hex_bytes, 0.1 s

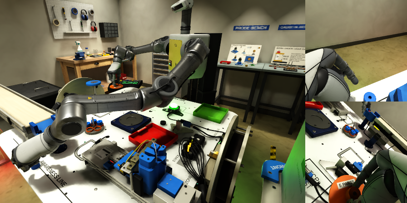R -257 331 1069, 0 100 0, -36 0 -93, 11, tips 16 32 134, 17 70 135, 7 48 68, -11 47 60. L -403 387 412, -42 81 41, 70 0 72, 24, tips 14 -23 134, 17 -79 135, 7 -47 80, -11 -44 72. Base. Camera 450, 0 40 92, 100 0 0

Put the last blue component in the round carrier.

800800800800800800FFF8008008008008008008008008008008008007FE7FF85C800800800C5D800800800800800800800800800800800800800800800
